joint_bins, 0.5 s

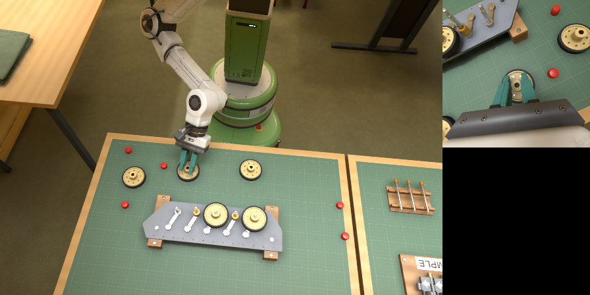R joints -84 -49 40 123 -7 -67 -109, 723 -78 34, 60 -12 -79, -19 -98 0, 23. Torso joints 573. Base. Camera 1162 107 949, -50 -9 -86, -20 98 1

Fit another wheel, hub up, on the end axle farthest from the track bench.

108 123 160 146 154 105 117 0 128 128 128 128
